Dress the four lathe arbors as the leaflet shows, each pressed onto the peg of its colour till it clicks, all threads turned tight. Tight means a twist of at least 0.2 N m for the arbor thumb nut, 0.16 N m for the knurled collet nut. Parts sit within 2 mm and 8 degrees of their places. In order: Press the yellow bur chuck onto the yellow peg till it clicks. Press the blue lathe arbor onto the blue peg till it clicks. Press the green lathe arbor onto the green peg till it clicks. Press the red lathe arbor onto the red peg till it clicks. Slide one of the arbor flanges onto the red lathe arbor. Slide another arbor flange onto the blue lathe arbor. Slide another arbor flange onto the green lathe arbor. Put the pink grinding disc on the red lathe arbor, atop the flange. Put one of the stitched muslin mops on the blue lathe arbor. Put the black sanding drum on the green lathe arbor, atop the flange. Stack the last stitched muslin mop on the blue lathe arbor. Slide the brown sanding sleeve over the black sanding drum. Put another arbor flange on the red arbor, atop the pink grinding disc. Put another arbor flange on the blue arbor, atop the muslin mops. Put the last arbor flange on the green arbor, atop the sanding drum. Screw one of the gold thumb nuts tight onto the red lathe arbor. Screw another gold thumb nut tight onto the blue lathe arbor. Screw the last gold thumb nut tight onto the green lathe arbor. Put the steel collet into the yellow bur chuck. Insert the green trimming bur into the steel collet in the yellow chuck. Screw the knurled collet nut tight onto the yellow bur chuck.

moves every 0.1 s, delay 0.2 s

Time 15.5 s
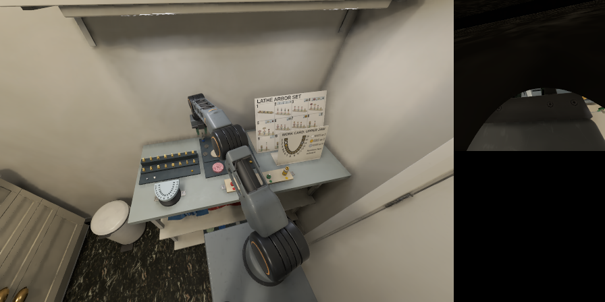C549 R464639410499600509597499525031e503580331

R500511500
R500523500
R500532500
R501533500501500500500
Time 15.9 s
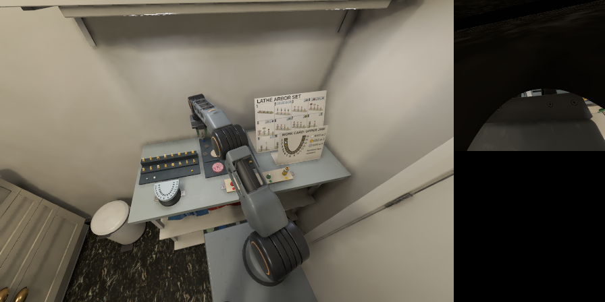C549 R464641411498600509597499525031e503581332

R501528500
R500519500
R500509500
hold
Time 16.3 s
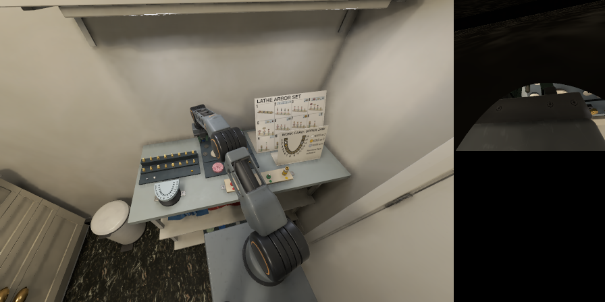C549 R464653411498600510597499525031e503584333

hold
R500500500500500500469
hold
hold
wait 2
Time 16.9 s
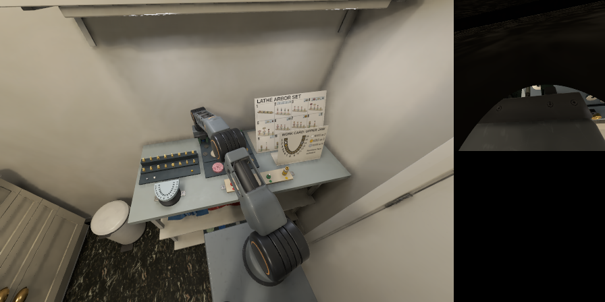C549 R464656411498599510597499525031e502585333

hold
hold
hold
hold
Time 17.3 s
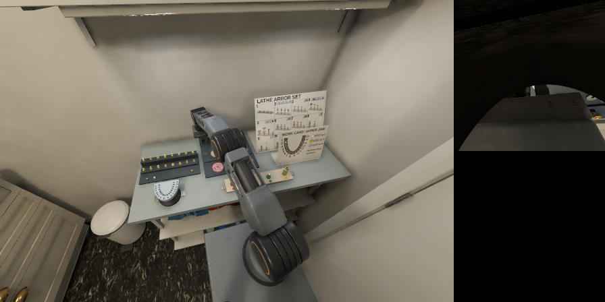C549 R464656411498599510597499525017e502585333

hold
R501486499
R503473497
R512467487
R523473476
R532484468
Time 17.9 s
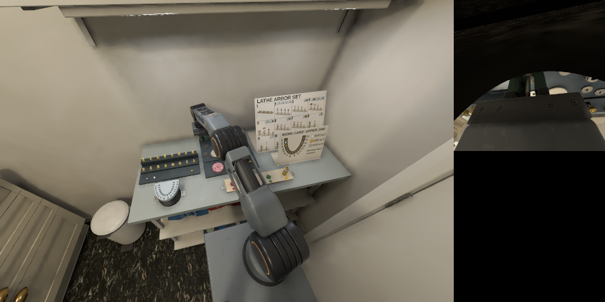C549 R465649410498599510597499525017e503582332

R535495464
R536500462
R536500462
R536500462
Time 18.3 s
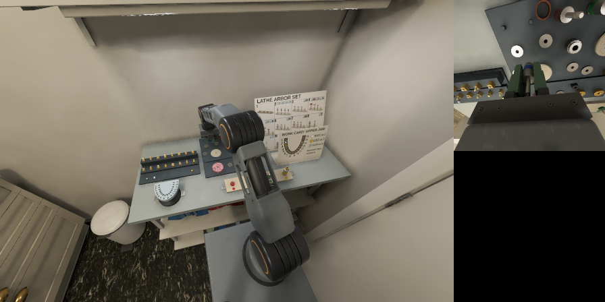C549 R479644396498599510597499525017e511562322

R536501462
R536501462
R536501462
R536501463
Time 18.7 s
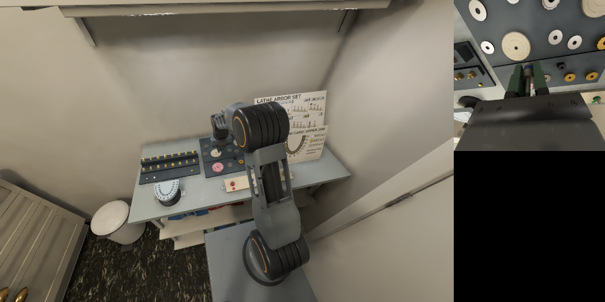C549 R494644380498599510597500525017e519548311

R536501463
R536501463
R536501462
R536501463
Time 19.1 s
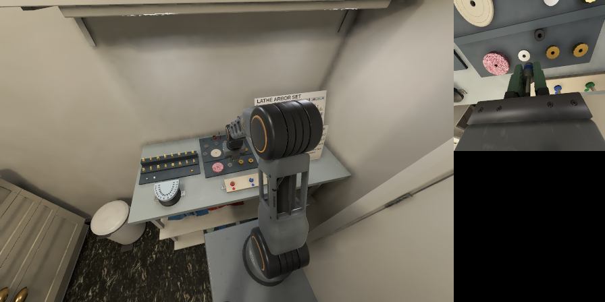C549 R510645364498599510597500526017e527540299

R535501464
R532502467
R527504472
R516504483
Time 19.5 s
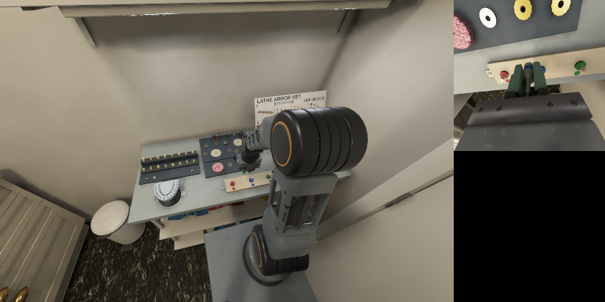C549 R525646348498599510597500526017e533535287

R506503494
hold
hold
hold
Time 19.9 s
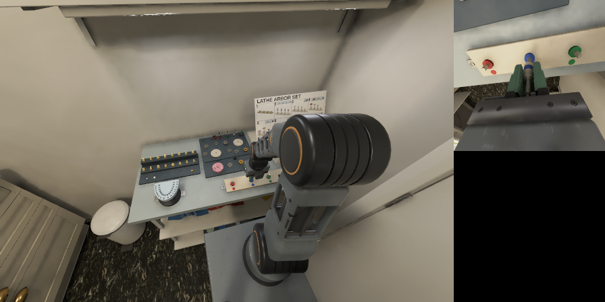C549 R531647342498600510597500526017e535534282

R500500500
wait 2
R501503500
R501507500
R500509500
R500507500
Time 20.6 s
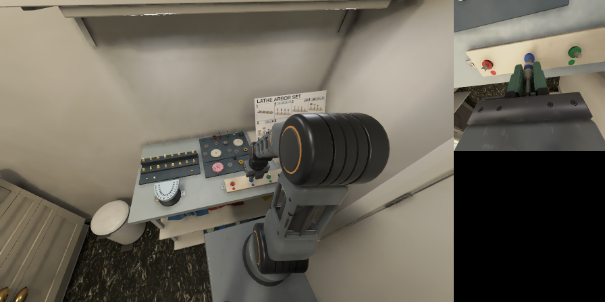C549 R531648342498600510597499526017e535534283

R500504500
hold
hold
hold
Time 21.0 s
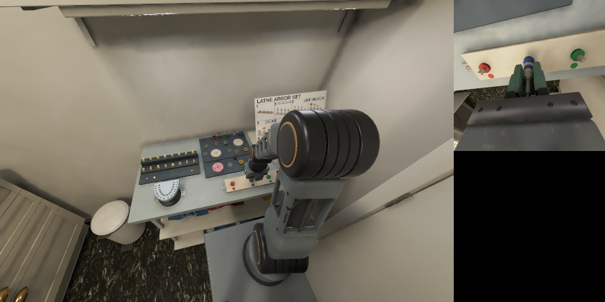C549 R531651342498599510597500526017e535535285

R500504500
R500508500
R500510500
R500509500
R500509500
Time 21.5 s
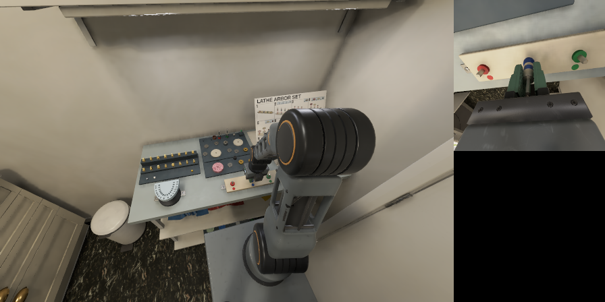C549 R531653343498599510597500526017e535535287

R500511499
R500512499499500500500
hold
hold
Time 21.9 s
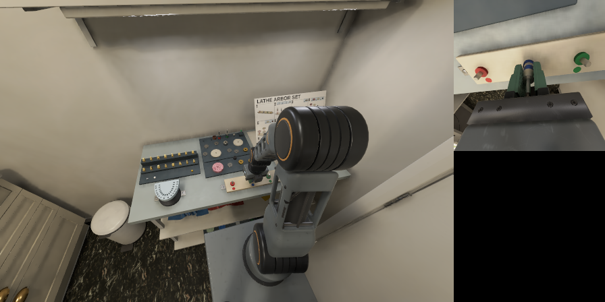C549 R531654343498599511597499526017e535536290

R500504499
R500498499
R500497499
hold
hold
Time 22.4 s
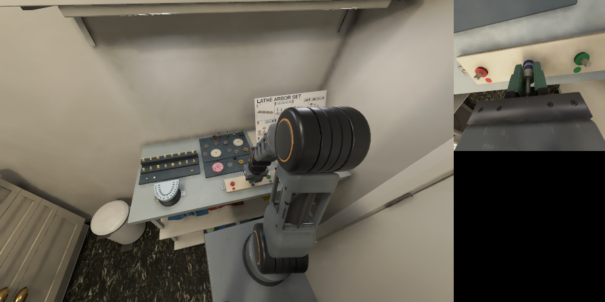C549 R531654342498599511597500526017e535536288

R500497499499500500515
hold
hold
hold
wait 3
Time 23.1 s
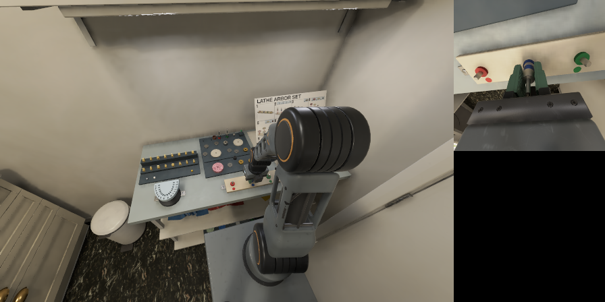C549 R531654342498599510597500526024e535536288

hold
hold
hold
R500486500
R500470501
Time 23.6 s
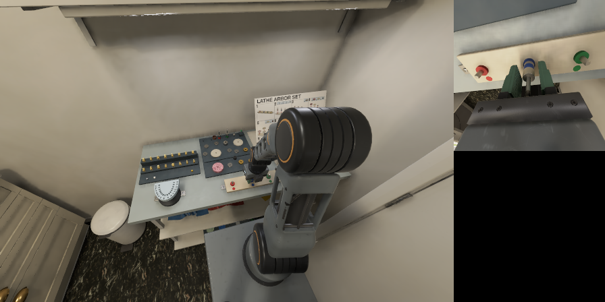C549 R531653342498600510597500526032e535536288

R500456501
R500451503500499500500
R495454514500497500500
R490464526500494500500
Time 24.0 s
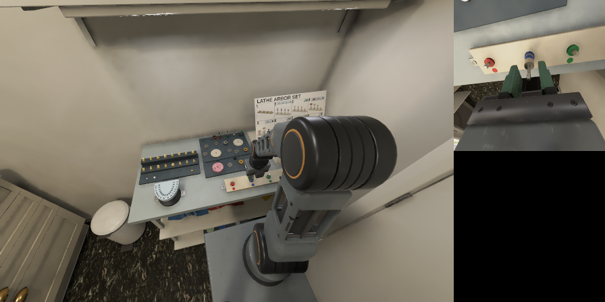C549 R531642343498599510597500526032e535533278

R485482540501491500500
R483498547501490501500
R481506551501489501500
R481508551502489501500
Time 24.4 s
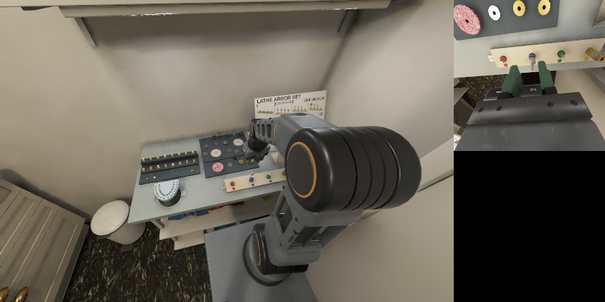C549 R528627352497599511594499533032e535533276

R481509550503489501500
R481509550503489501500
R481509551502489501500
R481509551502489501500
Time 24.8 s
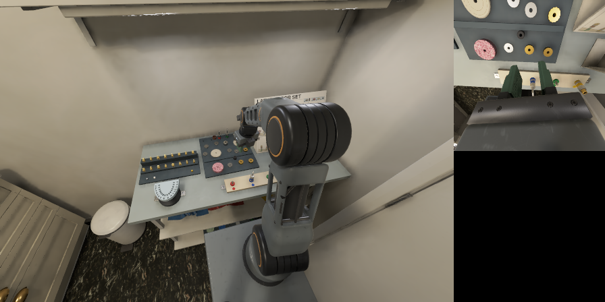C549 R520629371495599511589500546032e532538295

R481510551502489502500
R481510550502489502500
R481509550502489501500
R481509549502489501500
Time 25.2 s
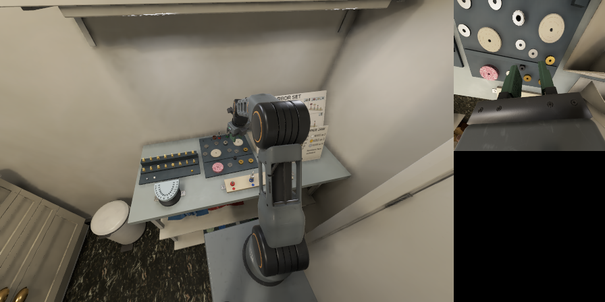C549 R511633395491599512579500561032e528548313

R483510545502490502500
R486511538502492502500
R492509523502495501500
R496506510
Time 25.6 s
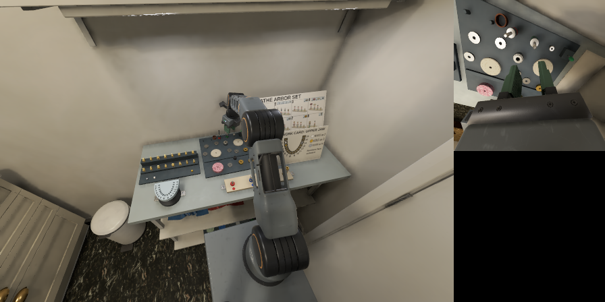C549 R503636413488598512570500572032e524565329

hold
hold
hold
hold
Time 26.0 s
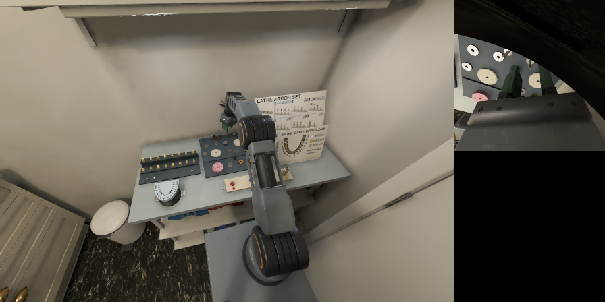C549 R500639421486598513565500576032e523572334

R501508500
R501516500
R501523500
R500525500
